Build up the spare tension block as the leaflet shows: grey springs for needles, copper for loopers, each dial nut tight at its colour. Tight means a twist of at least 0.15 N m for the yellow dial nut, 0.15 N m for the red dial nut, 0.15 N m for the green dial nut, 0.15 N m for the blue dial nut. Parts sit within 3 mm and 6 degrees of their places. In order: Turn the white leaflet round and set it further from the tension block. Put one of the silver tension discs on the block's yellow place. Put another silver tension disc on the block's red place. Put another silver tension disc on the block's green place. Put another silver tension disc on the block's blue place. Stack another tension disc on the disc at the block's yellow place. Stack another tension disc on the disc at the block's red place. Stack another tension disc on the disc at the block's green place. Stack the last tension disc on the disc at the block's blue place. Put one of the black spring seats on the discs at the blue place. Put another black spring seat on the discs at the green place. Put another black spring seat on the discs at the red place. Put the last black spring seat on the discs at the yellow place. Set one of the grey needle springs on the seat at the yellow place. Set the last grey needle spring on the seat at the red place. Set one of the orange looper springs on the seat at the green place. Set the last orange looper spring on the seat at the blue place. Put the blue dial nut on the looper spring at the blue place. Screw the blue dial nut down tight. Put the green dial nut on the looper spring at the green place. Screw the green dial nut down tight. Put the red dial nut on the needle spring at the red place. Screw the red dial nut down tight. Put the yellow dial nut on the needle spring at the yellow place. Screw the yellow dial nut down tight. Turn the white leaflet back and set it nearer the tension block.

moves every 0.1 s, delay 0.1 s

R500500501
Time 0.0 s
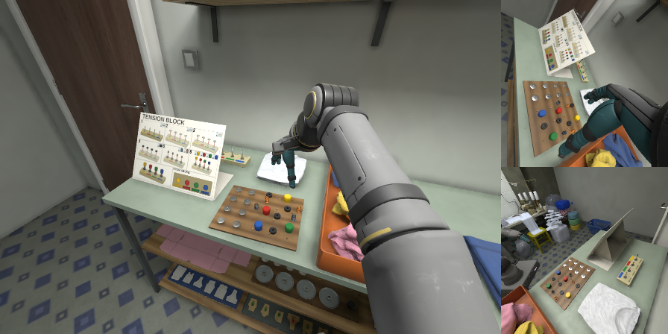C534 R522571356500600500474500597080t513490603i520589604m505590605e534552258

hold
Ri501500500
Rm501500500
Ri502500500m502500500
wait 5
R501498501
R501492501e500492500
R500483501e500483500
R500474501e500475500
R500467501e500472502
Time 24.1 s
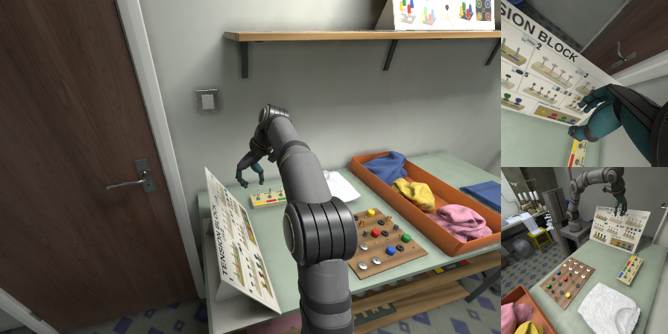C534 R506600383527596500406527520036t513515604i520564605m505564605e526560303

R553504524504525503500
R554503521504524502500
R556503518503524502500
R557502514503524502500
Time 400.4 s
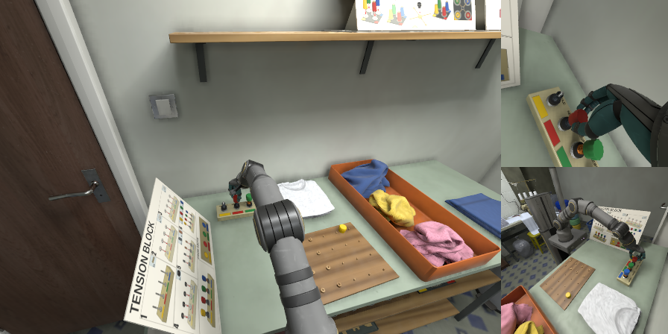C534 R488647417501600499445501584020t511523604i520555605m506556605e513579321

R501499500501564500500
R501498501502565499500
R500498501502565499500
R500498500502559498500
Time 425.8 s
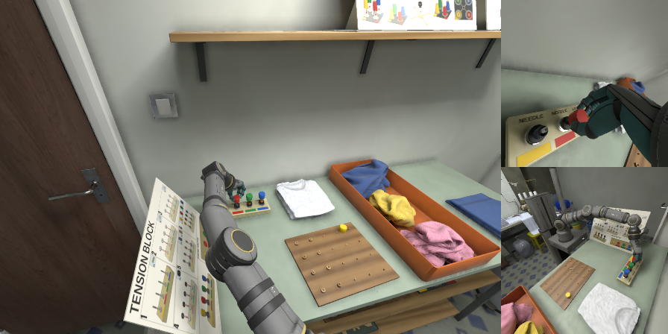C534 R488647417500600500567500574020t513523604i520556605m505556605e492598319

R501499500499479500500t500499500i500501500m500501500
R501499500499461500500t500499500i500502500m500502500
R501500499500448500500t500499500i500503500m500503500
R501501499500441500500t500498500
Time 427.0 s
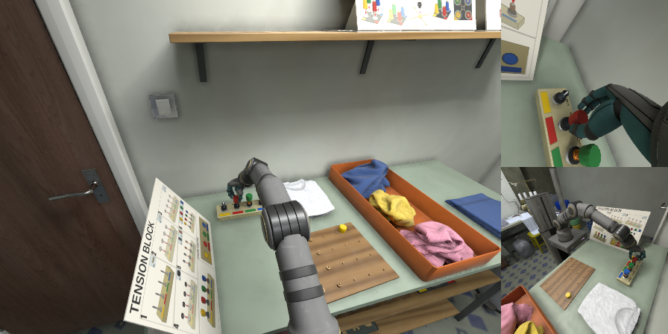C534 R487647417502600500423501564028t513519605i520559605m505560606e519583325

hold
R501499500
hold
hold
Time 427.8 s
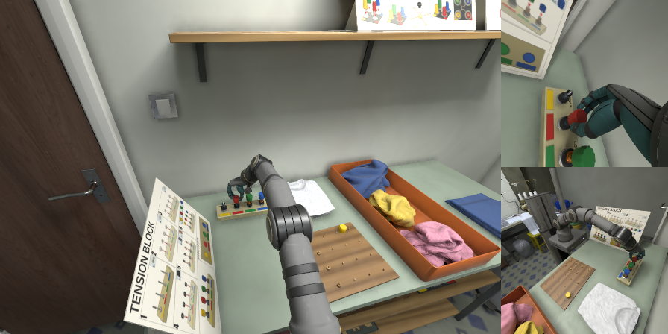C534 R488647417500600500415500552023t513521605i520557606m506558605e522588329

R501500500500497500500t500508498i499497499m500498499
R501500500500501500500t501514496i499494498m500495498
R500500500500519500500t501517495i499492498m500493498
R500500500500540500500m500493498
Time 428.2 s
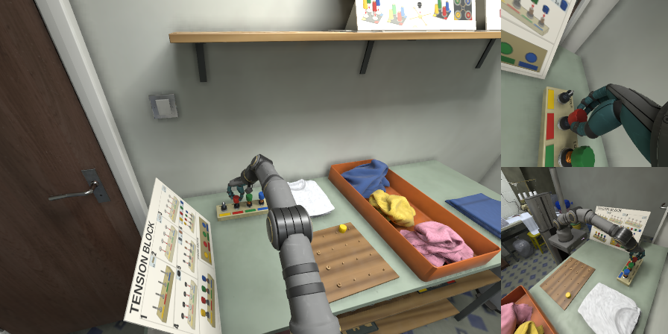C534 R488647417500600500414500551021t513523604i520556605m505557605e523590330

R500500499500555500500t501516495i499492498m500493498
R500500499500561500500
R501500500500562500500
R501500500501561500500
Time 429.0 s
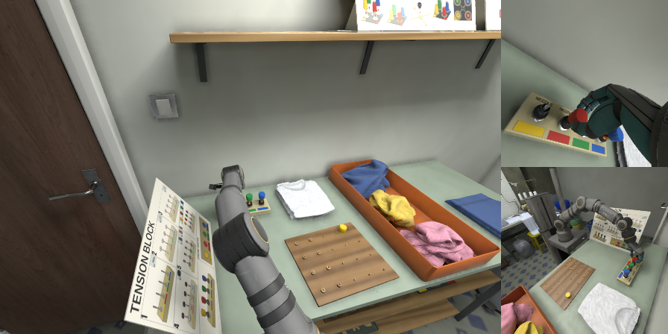C534 R488647417499600498515502599020t512523604i521556605m506557605e497583316

R500499500502545498500
Rt504516495
R501499499501510499500
hold
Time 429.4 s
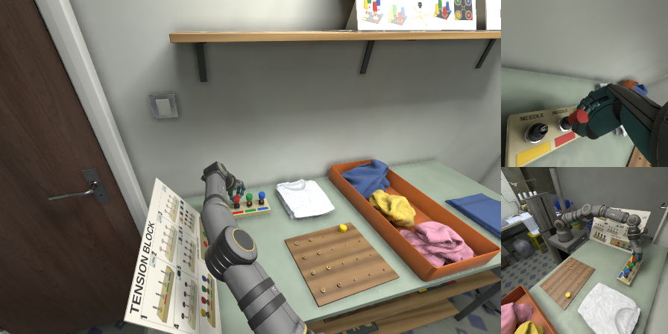C534 R488647417500600500565500576020t511523604i521555605m506557605e492596319

hold
hold
Rt502508498i499496499m500496499
R501499500500496500500t500499500i500499500m500499500
R501499500499478501500i500501500m500501500e495482487
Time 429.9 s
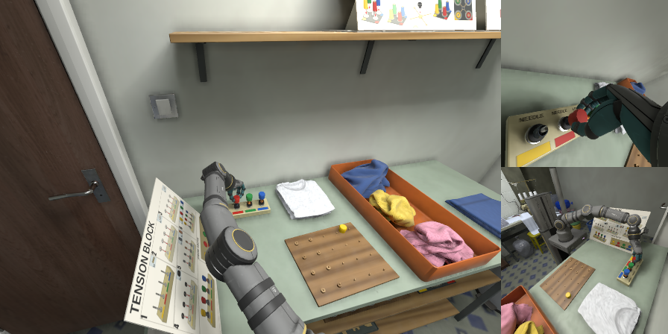C534 R488647417500600500566499575021t512522604i521556605m506557605e492597319

R501499500499458501500t500499500i500502500m500502500
R501500499500444500500t500499500i500502500m500503500
R502500499501438500500t500498500i500502500
R502501499501436500500t500498500i500502500
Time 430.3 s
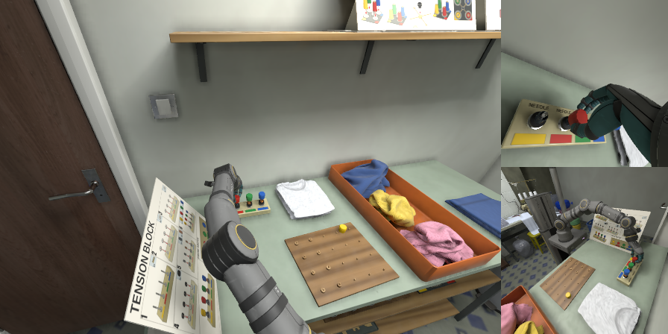C534 R488647417500600499527501596026t512520604i521558605m506560606e492588315

R501499500501435500500
R500496501501434501500
R500494501501434501500
R500494502501436502500
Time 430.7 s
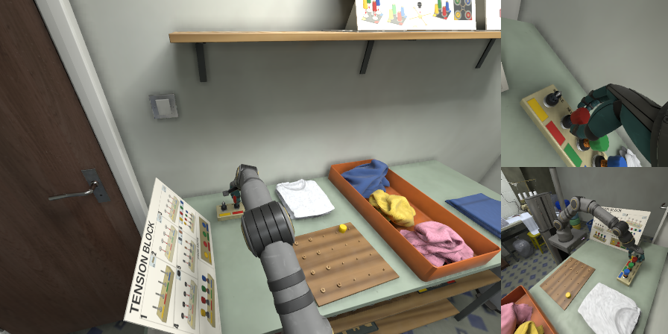C534 R488648416502600498456502590029t512519604i521560605m506561606e510578319

R501496502501440502500
R502497501500454502500t501500500i499500500
R504499500500473502500
R503499499
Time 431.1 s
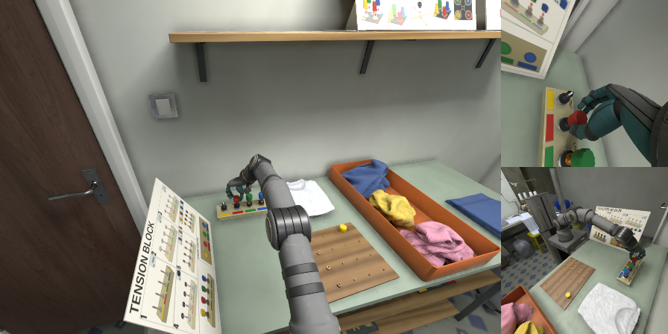C534 R487647417501600500412501547029t513518604i520560605m506561606e522589329

hold
hold
hold
R501500500500499500500t500504500i500496500m500495500
R501500500500498500500t500505500i500494500m500494500
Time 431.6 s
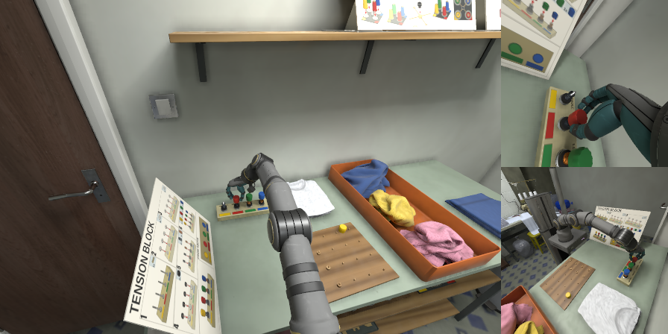C534 R488647417500600500409500542029t513518604i520560605m506561606e524594331

R501500500500497500500m500494500
R501499500500497500500t500501500i500499500m500498499
R501500500500497500500t501510497i499495498m499494497
R501500500500500500500t502519494i499491497m499490496
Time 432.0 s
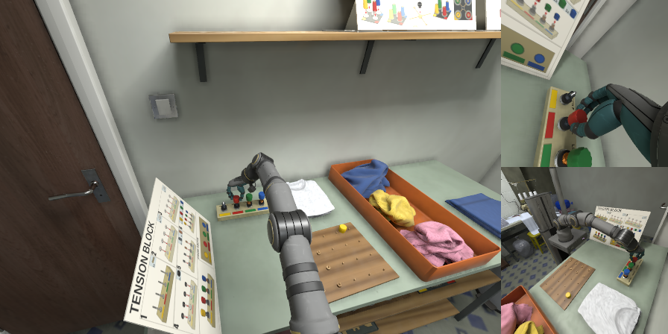C534 R488647417500600500408500540023t513521605i520556606m506557606e524595332

R500499500500513500500t502525491i498487496m499487495
R500499500500528500500
R500499500500541500500m500487495
R500499500500549500500t502525491m500488495
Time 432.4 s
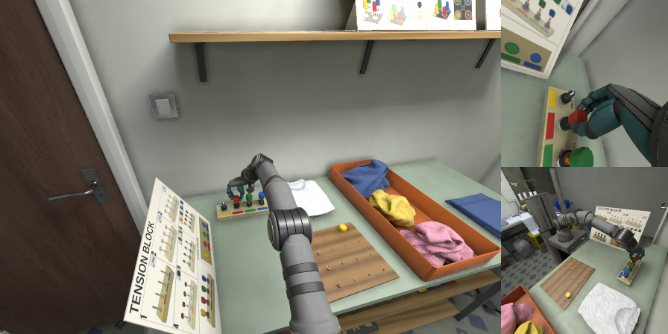C534 R488647417500600500410500545020t513523604i520555605m505555605e523590330

R501499500500552500500t503525491
R501500500500553500500
R502500500501552500500e450493475
R502500500501552500500t507524491
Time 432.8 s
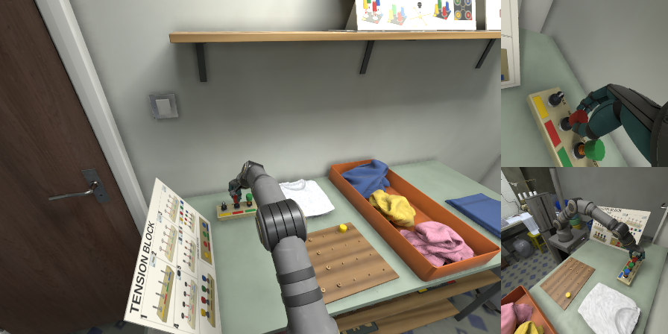C534 R488647417500600499446501584020t510523604i520554605m506556605e515578321

R502499500501552500500
R502499500500553499500
R502499500500554499500
R502498501500557499500t508524491m499485494
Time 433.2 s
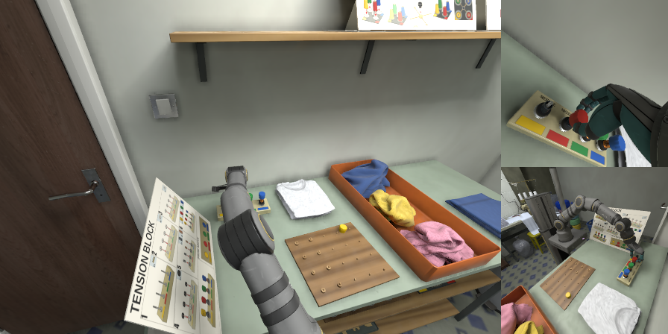C534 R488647417499600499509501600019t509524604i521554605m506557605e498582315

R501499500501552499500
R500499499501536499500t511524491i497488496m499487495
hold
Rt514525491i497487496
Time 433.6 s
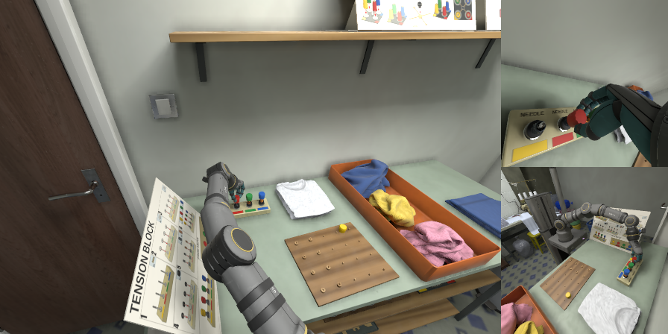C534 R488647417500600500561500579018t506523604i520554605m506554605e491595318

hold
hold
Rt512521493i498488496m499492497
R498499500499499500500t505509498i499495499m500496499
R498499500499498500500t499500500i500501500m501500500
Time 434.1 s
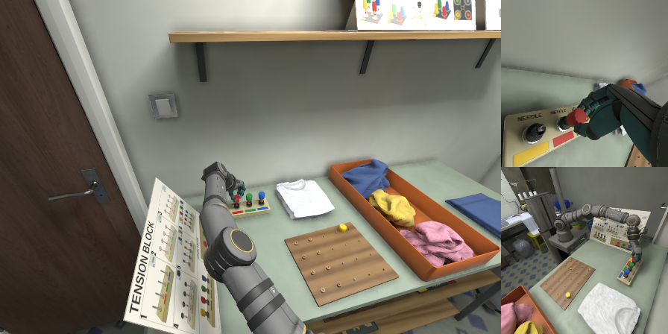C534 R488647417500600500565499576018t507523604i520555606m505554605e491597318

R498500500500494500500t500499500m500501500
R499500500500480501500t500499500i500501500m500501500
R499500500499463501500t501498500i500502500m500502500
R500500499499450500500t501496500i500504500m500504500
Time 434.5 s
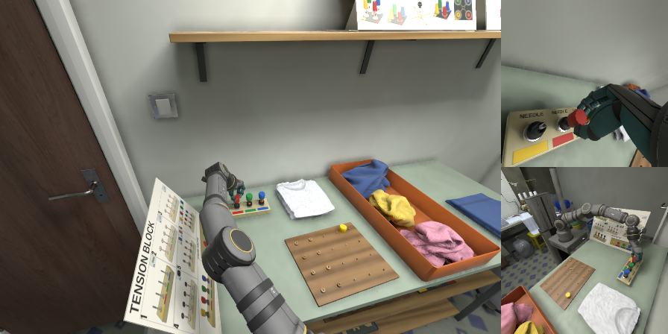C534 R488647417500600500560499580023t506521604i520557606m506556606e491595317

R500500499500447500500t504496500m500504499
R500500499501461500500t504498500
Rt504500501i500500499m500501500
R500499500
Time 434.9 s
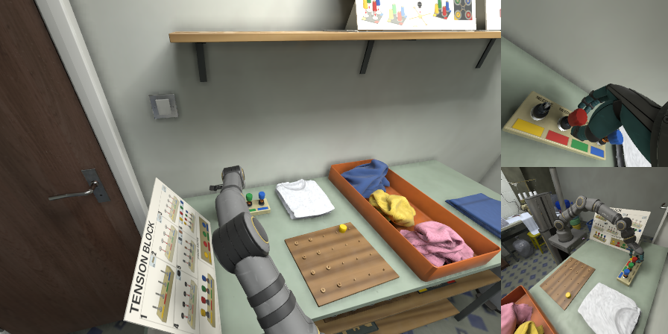C534 R488647417500600500507500600030t510517604i520561606m506561605e497582315

Rt502501500
hold
hold
R501499500500499500500t501505500i500497500m499495500
R501499500500498500500t501504500
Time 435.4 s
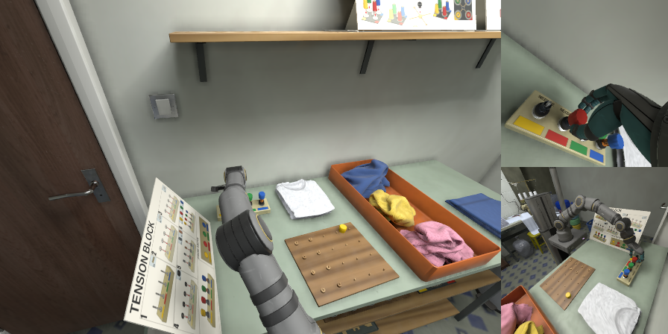C534 R488647417500600500504500600029t512519604i520560605m506561605e499581315

Rt500504500i500497500m500495500
R501500500500498500500t500499500i500496500m500500499
R501500500500498500500t500504499i500499500m500497499
R500500500500497500500t501514496i499495499m500493497
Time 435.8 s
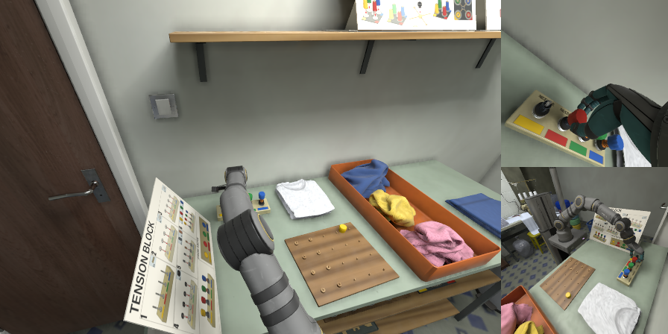C534 R488647417500600500501500600024t513521604i520557605m505558605e500580315

Rt502522493i499491498m500489496
R500499500500500500500t501517495i499493498m500491497
R501500500500512500500i499493498
R500499500500525500500
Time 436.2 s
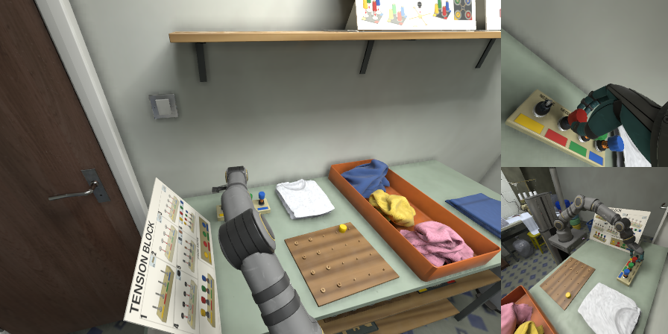C534 R488647417500600500500500600021t513523604i520556605m506556605e500580315

R500499500500536500500m499491497
R500499500500541500500t503518495i499493498m499490497
R501499500500543500500t505520494i498492498m499488496
R501499500500541500500t507522492i498490497m499487495
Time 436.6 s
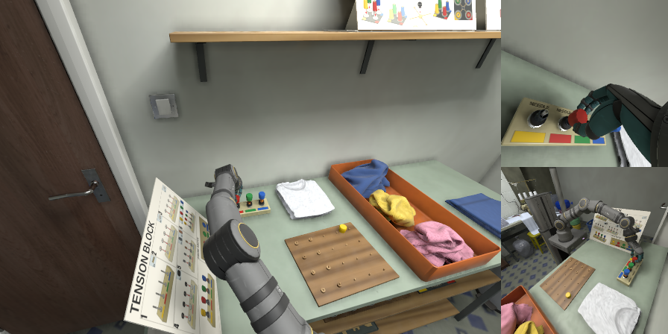C534 R488647417500600500532501595020t509524604i521556605m505557605e493587315

R500499500501530500500t509523492
R500500500501517500500t511524491i498489497
R499499500m500490496
R499499501500502500500
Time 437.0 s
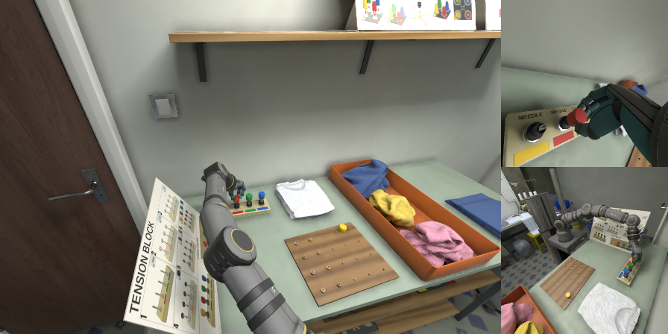C534 R488647417500600500565500576017t507525603i521556605m504554605e491596318

Rt513523491i498488496
hold
hold
R499499501500499501500t507512497i498494498m500495498
R499499501500498501500t499500500i499500500m500499500
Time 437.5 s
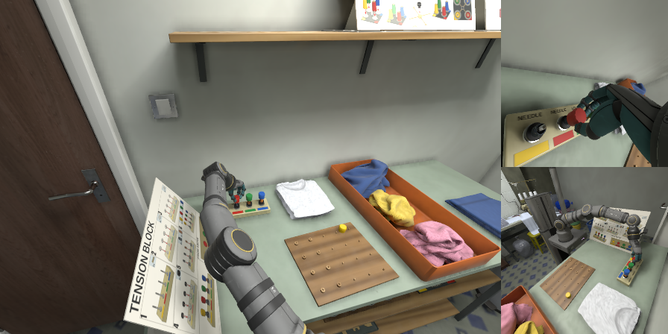C534 R488647417501600500566500576017t507525603i521556605m505554605e491597319

Rt500499500i500501500m500501500
R499498501500498500500t501499500i500502500m500501500
R501489500500498500500t501499500i500502500m500502500
R506479499t501498500i500503500m500502500
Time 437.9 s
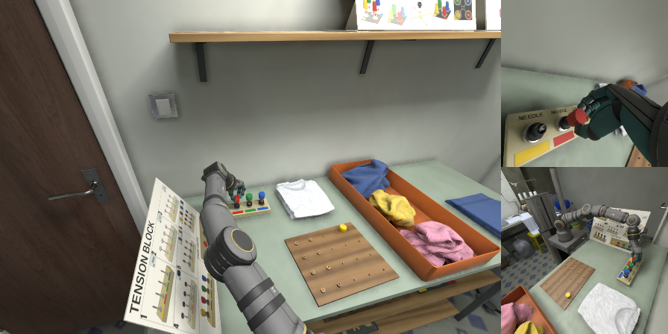C534 R488646417500600500564500577022t506522604i521558605m504556605e491596318

R521475495500498500500t503491500i500507500m500508499
R536478492500497500500t505492500i500505500e500471484
R551485488500495500500m501505500e501465480
R560491485500494500500t503498500i499500500e506464480
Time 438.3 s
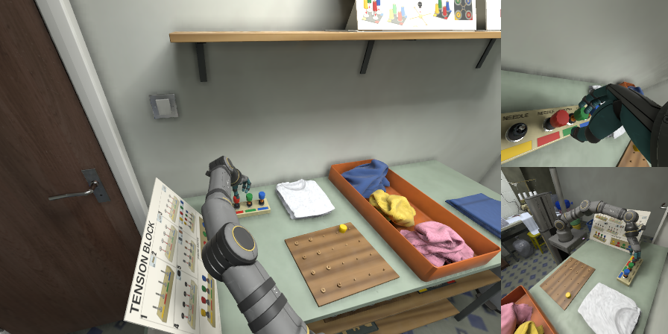C534 R495639415500600500562499579036t510515604i521564605m504563605e492590316

R565495484499493500500t502500501e513464483
R567498483499493500500
R567499483499493500500
R568500483500493500500
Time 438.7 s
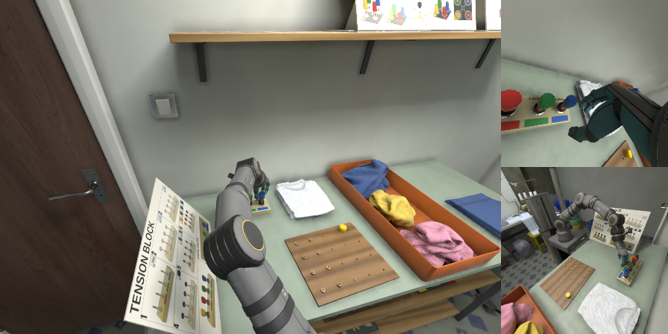C534 R516638410500600500556500583037t512514605i520564605m505564605e495579310

R568500484500493500500
R568500484500493500500
R567500484500494500500
R567500484500494500500
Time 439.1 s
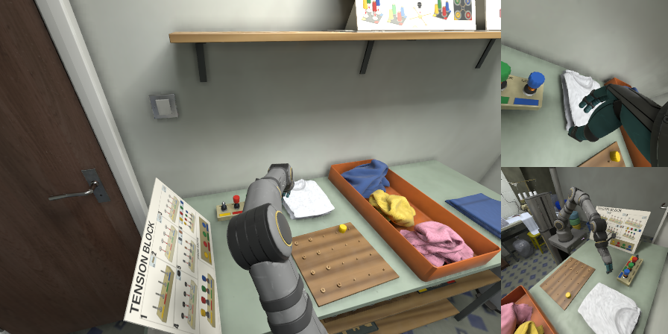C534 R535638405500600500549500587037t512515605i520564605m505564605e505569308

R567499484500493500500
R568499484500493500500
R568499484500493499500
R567500483500493499500
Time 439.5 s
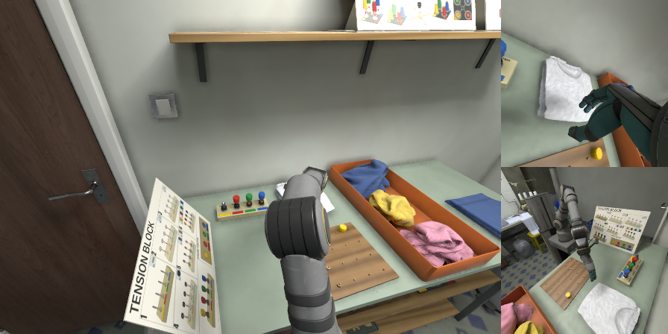C534 R557638400500600500543500590037t512515605i520564605m505564605e520563307

R567500484500493500500
R565502484500493500500
R559511486500494500500
R549521488500494500500
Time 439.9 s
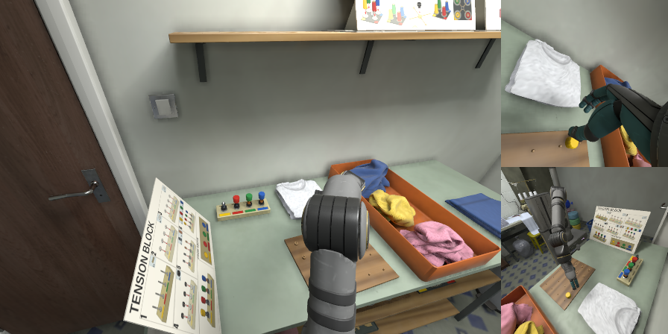C534 R581638393500600500535500594037t512515605i520564605m505564605e534562307

R534530492500495500500e525511510
R522532495
R511530497501498500500
R505524498
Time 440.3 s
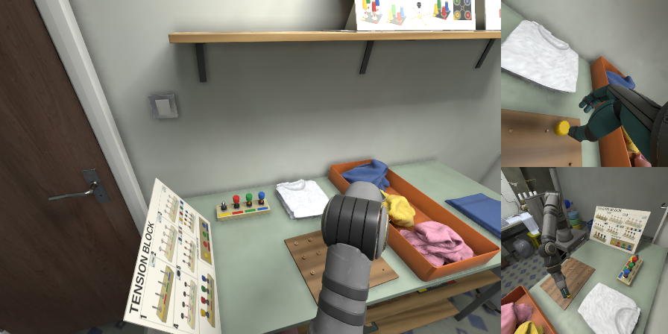C534 R592648390500600500530500595037t512515605i520564605m505564605e543565310

R502515499
hold
hold
hold
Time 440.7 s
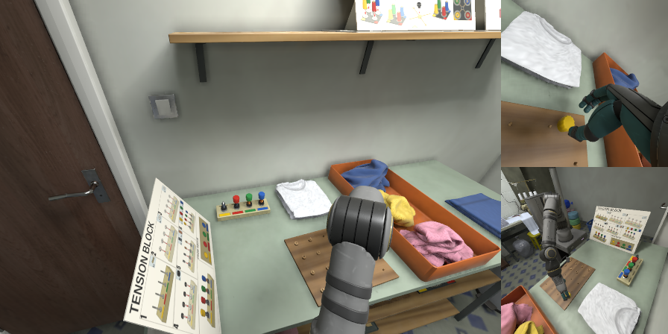C534 R593653390500600500529500596037t512515605i520564605m505564605e546567311

hold
hold
hold
R499500501
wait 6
R500507499
R500515498
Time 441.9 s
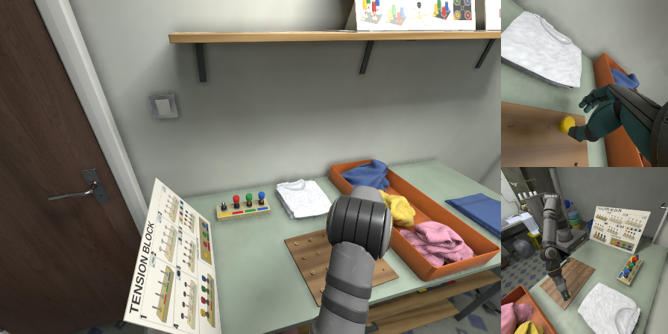C534 R593653390500600501529500596037t512515605i520564605m505564605e546567311

R500521498
R501521498
R500518499
R500513500
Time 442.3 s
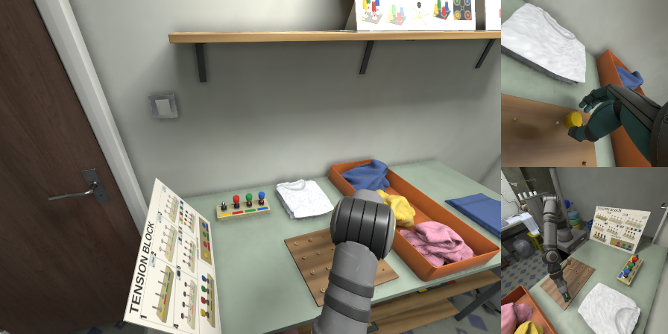C534 R593659390500600500529500596037t512515605i520564605m505564605e548568312

R500508500
hold
hold
hold
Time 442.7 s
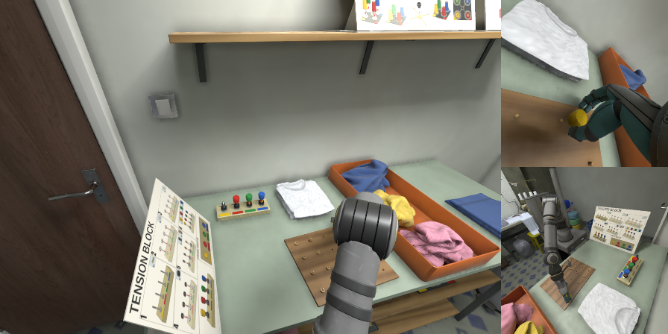C534 R593662390500600500529500596037t512515605i520564605m505564605e550570313

Rt500503500i500498500m500498500
Rt500505500i500496500m500495500
Rt500505500i500496500
Rt500505500i500496500m500495500
Rt500505500i500496500m500495500
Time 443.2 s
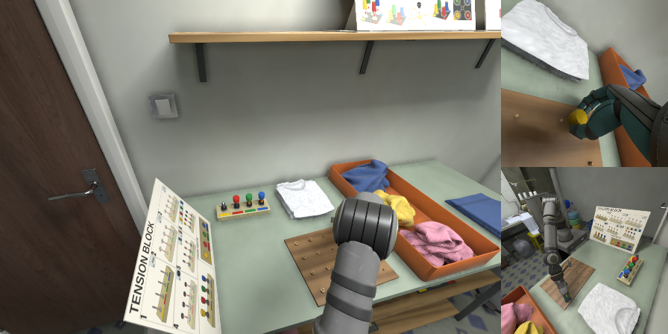C534 R593662390500600500529500596028t512519605i520560605m505560605e550569313

Rt500505500i500496500m500495500
Rt500500499i500496500m500501500
Rt500503499i500499500m500499499
Rt501508498i500498500m500497499
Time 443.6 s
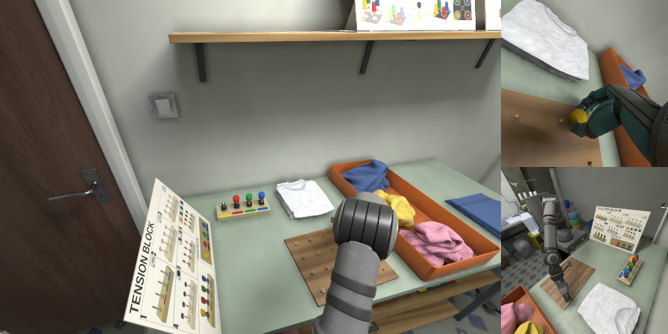C534 R593662390500600500529500596024t512520605i520557605m505558605e550569313

Rt501513497i499497499m500494498
Rt501509498m500496499
R500494500m500495499
R500487500t501508498i500496499
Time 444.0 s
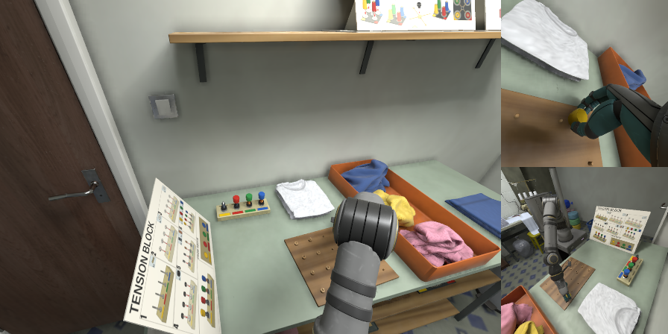C534 R593662390500600500529500596022t513523604i520557605m505557605e550569313

R499477500t501509498
R497469501
R491460502499498500500t500509498
R483455504499497500500i499496499
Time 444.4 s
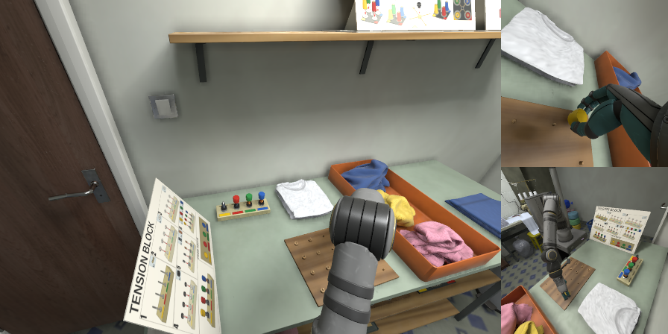C534 R592654390500600501529499596022t513523604i520557605m506557605e547567311

R469456506500496500500t500510498
R455462509500495500500i499495499m500494498
R443473511500495500500
R436484513499495500500
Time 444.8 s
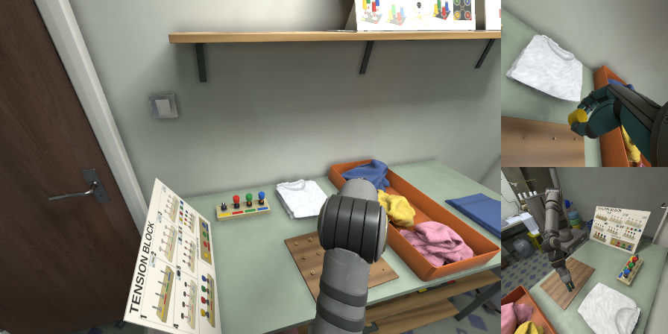C534 R582641392500600501524499597021t513523604i520557605m506557605e540562307

R433492514500495500500t501511497
R432497514500494500500t501512497
R431499513500494500500
R431500514500494500500
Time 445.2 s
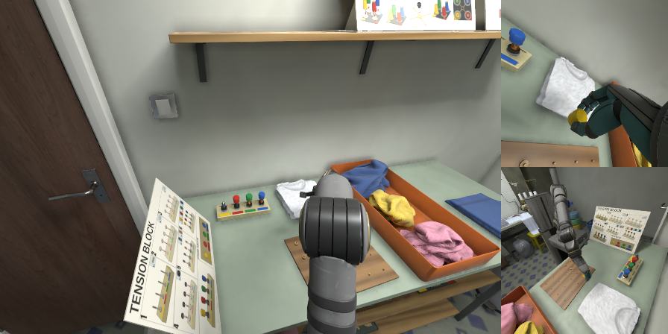C534 R563638396500600500519500598021t513523604i520557605m506557605e531560304

R431500514500495501500
R431500514500495501500
R431500514500495501500e470508503
R431500513500494500500
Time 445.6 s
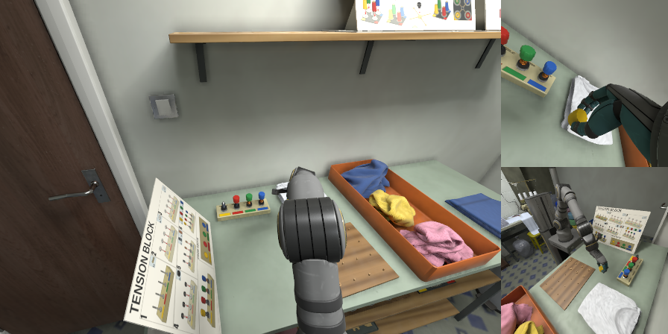C534 R538638401500600500513500599021t513523604i520557605m506557605e523560304

R431500513500494500500
R431499513500494500500
R431499514500495500500
R431500514500495500500
